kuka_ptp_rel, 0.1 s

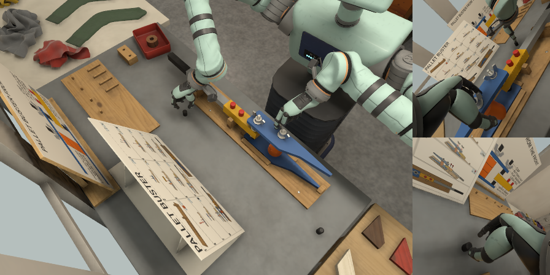R joints 135 67 -123 115 -130 87 -86, 556 -254 900, 0 0 -100, 70 -71 -1, 16, tips 13 20 104, 13 60 106, 5 36 62. L joints 111 61 -63 134 109 -104 115, 431 55 993, 0 0 -100, -95 31 0, 34, tips 13 -8 104, 12 -74 106, 6 -36 62. Torso joints 142. Base. Camera 898 191 1669, -35 -35 -87, -69 73 -1

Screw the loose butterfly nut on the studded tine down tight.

R: PTP_REL {A1 -0.05, A2 -0.05, A3 0.02, A4 -0.09, A5 0.03, A6 -0.03, A7 -0.03}
R: GRIP(15.9)
L: PTP_REL {A1 0.54, A2 1.91, A3 -0.21, A4 1.90, A5 0.92, A6 -0.27, A7 1.74}
L: GRIP(32.6)
L: SET_index({index_x 1.2, index_y 0.8, index_z -0.3})
